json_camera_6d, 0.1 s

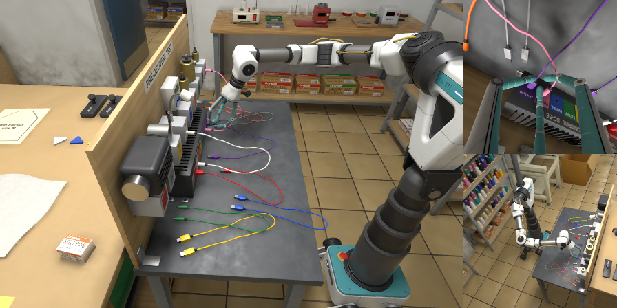R -68 -131 1214, -42 68 60, -5 64 -77, 21, tips 0 -17 200, 15 8 199, -14 9 200. Base. Camera 740, 1 -77 -64
{"arm": {"position": [-0.068, -0.131, 1.214], "rotation": [0.906, 0.349, 0.238, -0.046, 0.641, -0.766], "gripper": 0.021, "thumb": [0.000, -0.017, 0.200], "index": [0.015, 0.008, 0.199], "middle": [-0.014, 0.009, 0.200]}, "base": [0.000, 0.000, 0.000]}

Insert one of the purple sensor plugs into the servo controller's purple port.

{"arm": {"position": [-0.050, -0.142, 1.191], "rotation": [0.902, 0.359, 0.239, -0.051, 0.640, -0.767], "gripper": 0.033, "thumb": [0.000, -0.024, 0.200], "index": [0.020, 0.012, 0.199], "middle": [-0.020, 0.012, 0.200]}, "base": [0.000, 0.000, 0.000]}
